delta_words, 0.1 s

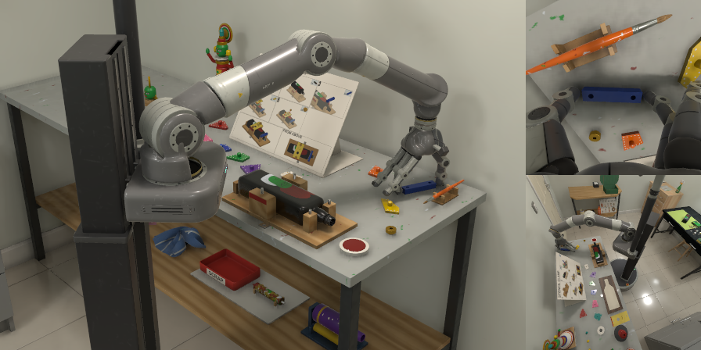R 438 928 1800, -1 100 -1, -93 -1 -37, 113, tips 0 -72 176, 30 122 159, 0 65 178, -30 122 159. Base. Camera 950, 0 45 89, 100 1 0

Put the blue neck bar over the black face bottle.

R left 1 down 4 near 1 tipaway 0 close 9t500507500i500503498m500497500r500503497 B500500500
